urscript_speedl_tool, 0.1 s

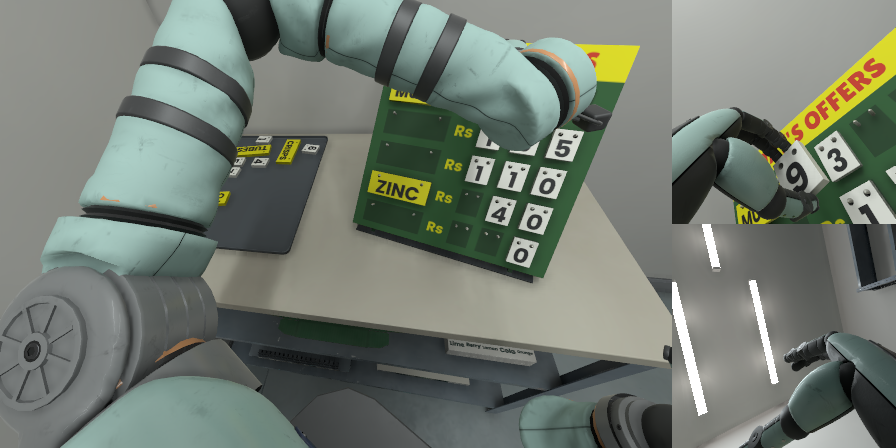R 222 168 13, -25 -89 39, 73 -44 -52, 81, tips 13 -10 103, 18 89 104, 3 90 105. L 228 196 420, 22 77 61, -15 64 -75, 43, tips 13 -9 105, 18 -64 105, 3 -64 106. Base. Head 39 42. Camera 483, -8 75 65, 99 10 0

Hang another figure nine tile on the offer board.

speedl(in_tool([0.000, 0.000, 0.000, 0.00, 0.00, 0.00]), a=5) # right
rq_move(0) # right
set_thumb([0.000, 0.000, 0.000]) # right
set_index([0.000, 0.000, 0.000]) # right
set_middle([0.000, 0.000, 0.000]) # right
speedl(in_tool([0.254, 0.003, 0.029, 0.33, 0.15, 0.38]), a=5) # left
rq_move(167) # left
set_thumb([0.000, 0.000, 0.000]) # left
set_index([0.000, 0.000, 0.000]) # left
set_middle([0.000, 0.000, 0.000]) # left
set_base([0.000, 0.000, 0.00])
set_head([0.00, 0.00])
